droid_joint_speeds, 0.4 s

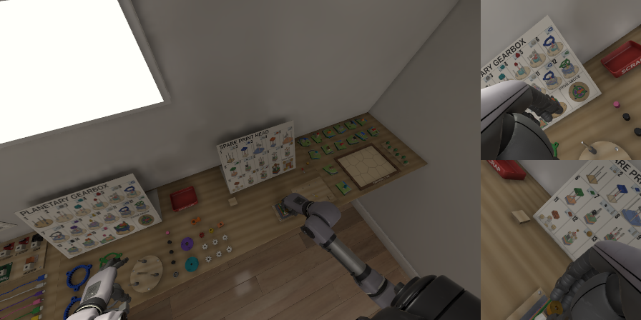R joints -31 23 120 20 -50 -1, 319 -332 107, 0 0 -100, 98 21 0, 12, tips 14 33 125, 22 62 125, 5 59 125, -12 43 55, -28 41 51. L joints -19 19 133 11 -76 13, 369 320 220, 0 0 -100, -100 0 0, 96, tips 15 12 123, 26 -105 124, 5 -106 125, -16 -106 122, -40 -102 103. Torso joints 711. Base. Head -28 58. Camera 221 -32 910, 47 -25 -85, -47 -88 0

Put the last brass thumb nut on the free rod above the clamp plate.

[0.43, 0.59, -0.29, 1.81, -0.65, -2.27, 0.78, 0.000, -0.016, -0.002, 0.000, 0.010, -0.001, 0.000, 0.014, -0.002, 0.000, 0.000, 0.000, 0.000, 0.000, 0.000, 0.00, 0.01, 0.00, 0.01, 0.00, 0.01, 0.00, 0.000, 0.000, 0.000, 0.000, 0.000, 0.000, 0.000, 0.000, 0.000, 0.000, 0.000, 0.000, 0.000, 0.000, 0.000, 0.000, 0.000, 0.000, 0.000, 0.00, 0.00]
